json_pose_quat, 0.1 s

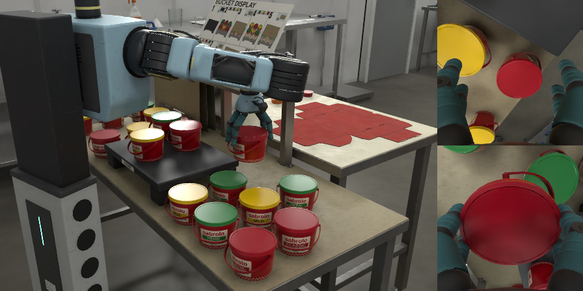R 393 -258 192, 1 0 -100, -88 48 -1, 106, tips 20 -60 132, 19 62 132, -19 62 132, -19 -61 132. L 376 293 175, 1 0 -100, -99 -17 -1, 112, tips 19 66 131, 19 -66 131, -19 -66 131, -19 65 132. Base. Camera -692 -965 675, 74 56 -37, 60 -80 -1
{"right": {"position": [0.393, -0.258, 0.192], "rotation": [0.003, -0.511, 0.860, -0.003], "gripper": 0.106, "thumb": [0.020, -0.060, 0.132], "index": [0.019, 0.062, 0.132], "middle": [-0.019, 0.062, 0.132], "ring": [-0.019, -0.061, 0.132]}, "left": {"position": [0.376, 0.293, 0.175], "rotation": [0.003, -0.764, 0.645, -0.001], "gripper": 0.112, "thumb": [0.019, 0.066, 0.131], "index": [0.019, -0.066, 0.131], "middle": [-0.019, -0.066, 0.131], "ring": [-0.019, 0.065, 0.132]}, "base": [0.000, 0.000, 0.000]}

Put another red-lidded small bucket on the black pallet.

{"right": {"position": [0.357, -0.199, 0.194], "rotation": [-0.003, -0.522, 0.853, 0.001], "gripper": 0.091, "thumb": [0.019, -0.020, 0.134], "index": [0.020, -0.002, 0.127], "middle": [-0.018, -0.002, 0.127], "ring": [-0.018, 0.002, 0.127]}, "left": {"position": [0.352, 0.332, 0.146], "rotation": [0.001, -0.810, 0.587, 0.000], "middle": [-0.019, -0.065, 0.131]}}
